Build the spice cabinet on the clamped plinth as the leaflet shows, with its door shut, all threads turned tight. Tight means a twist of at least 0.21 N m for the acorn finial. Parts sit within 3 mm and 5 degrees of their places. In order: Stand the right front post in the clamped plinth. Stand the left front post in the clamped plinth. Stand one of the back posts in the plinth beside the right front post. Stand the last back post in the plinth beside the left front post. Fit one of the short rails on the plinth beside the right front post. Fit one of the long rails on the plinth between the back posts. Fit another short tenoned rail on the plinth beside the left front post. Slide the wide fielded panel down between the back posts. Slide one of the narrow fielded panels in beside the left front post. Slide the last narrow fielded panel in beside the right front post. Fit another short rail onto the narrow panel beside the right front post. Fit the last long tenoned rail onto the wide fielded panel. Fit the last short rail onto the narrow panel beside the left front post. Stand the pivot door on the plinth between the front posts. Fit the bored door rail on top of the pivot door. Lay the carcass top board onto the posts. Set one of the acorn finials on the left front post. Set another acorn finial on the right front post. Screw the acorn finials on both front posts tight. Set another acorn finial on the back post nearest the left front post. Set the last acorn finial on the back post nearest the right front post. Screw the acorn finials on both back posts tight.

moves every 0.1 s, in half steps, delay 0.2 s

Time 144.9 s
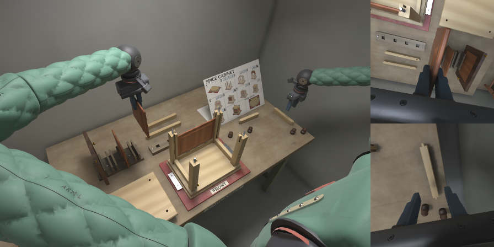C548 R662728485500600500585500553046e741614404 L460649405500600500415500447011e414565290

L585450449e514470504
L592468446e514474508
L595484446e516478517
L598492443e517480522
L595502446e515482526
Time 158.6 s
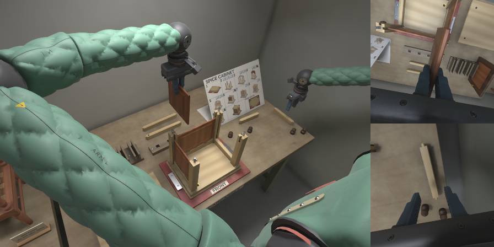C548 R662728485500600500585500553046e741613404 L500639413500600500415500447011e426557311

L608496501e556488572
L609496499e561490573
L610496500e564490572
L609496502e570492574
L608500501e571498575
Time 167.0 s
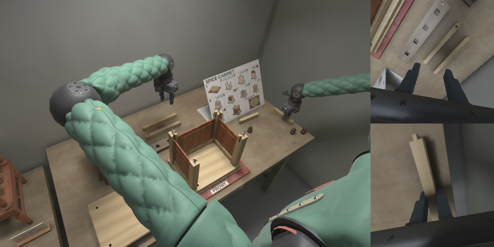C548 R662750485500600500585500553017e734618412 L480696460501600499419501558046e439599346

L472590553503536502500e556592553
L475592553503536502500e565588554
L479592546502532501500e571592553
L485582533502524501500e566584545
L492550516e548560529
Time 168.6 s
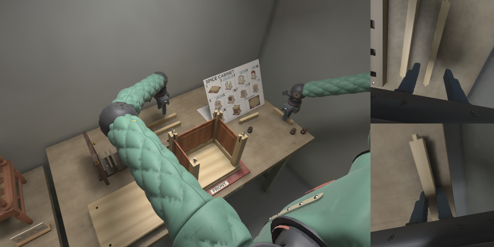C548 R662750485500600500585500553017e734618412 L471728477500600500446500584046e454625359

R441410454
R434416450
R432418451500500500500
R433420452502500501500
R433420452e488486516
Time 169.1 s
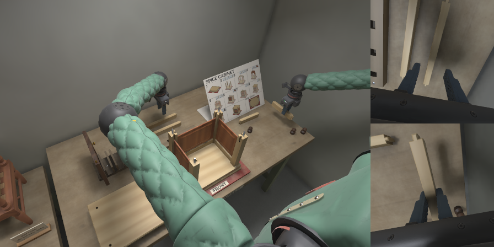C548 R649727476499600501585500553017e740615406 L471727477500600500446500584046e454625359

R433420449e485484521
R429420447e478486524
R429426447502500501500e473492528
R425428447e468488532
R424436444e459486540
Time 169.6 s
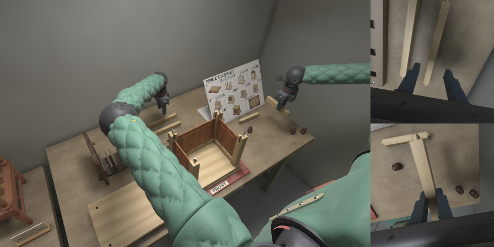C548 R630705462499600502585500553017e739612407 L471728477500600500446500584046e454625359

R421442442e452484548
R417446440502500501500e445482551
R417448437e439480554
R415454436e432480557
R414460438501500503500e425482557
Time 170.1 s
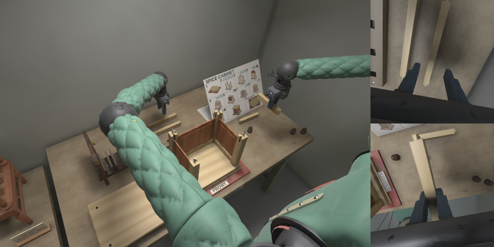C548 R610691448498600503585499553017e731608415 L471728477500600499446500584046e454625359

R412462437e422480558
R410462433e411474560
R412464434
R410466433502500501500
R412466434
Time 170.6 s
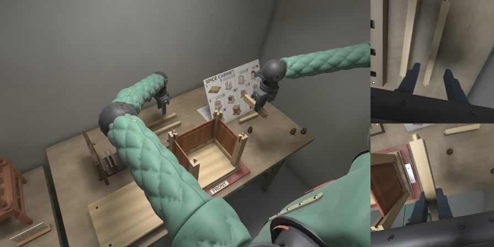C548 R587680432497600504585500553017e713602429 L471727477500600500446500584046e454624359

R412464434e391474548
R414468438502500501500e389470542
R424478444
R454520464
R483558485
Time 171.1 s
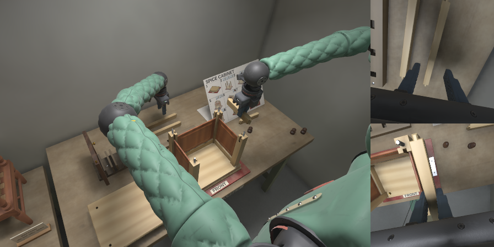C548 R561672414497600506585499553017e680593443 L471728477500600499446500584046e454625359

R502550497
R504520498
hold
R498496496
hold
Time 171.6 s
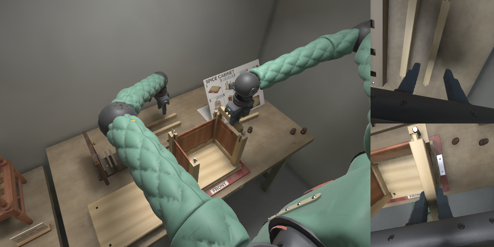C548 R558680411497600506585500553017e676598445 L471728477500600499446500584046e454624359

hold
hold
hold
hold
hold
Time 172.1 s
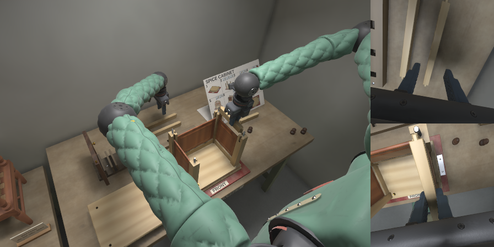C548 R557680411497600506585500553017e676598445 L471728477500600500446500584046e454625359

R500496496
hold
R501498498
hold
hold
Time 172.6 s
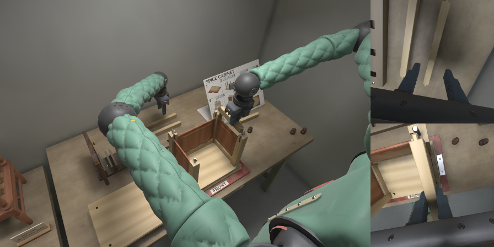C548 R558680411497600506585500553017e676598445 L471728477500600500446500584046e454624359

hold
R500500496
R500504496
R500508496499502502500
R499508497
R500506496
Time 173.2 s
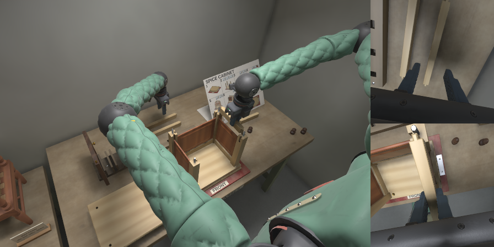C548 R558681411497600506585500553017e677599445 L471728477500600500446500584046e454624359

R502502492
R501502491
R500502496499500497500e491498504
R499504497496500495500
R498504499493500496500
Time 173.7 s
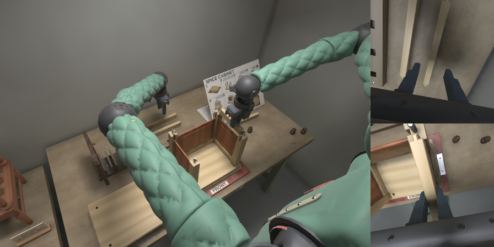C548 R559683410496600505585501552017e677600445 L471728477500600500446500584046e454624359

R498506499493500496500
R498504499495500497500
R498506499
R499508497
R499508497
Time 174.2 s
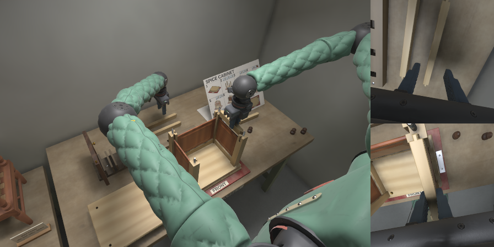C548 R558685411500600500585500552017e675600446 L471728477500600500446500584046e454624360

R499506497
R499506497
R499508497
R499508497
R498508496
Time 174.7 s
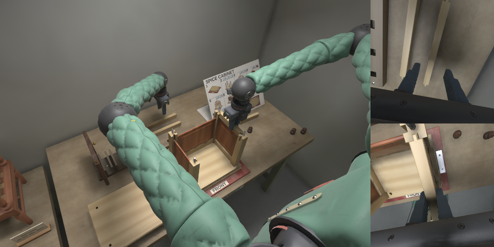C548 R558688411500600500585500552017e675602446 L471728477500600500446500584046e454624359

R499508494
R500508496
hold
R499496497 L500496496
hold
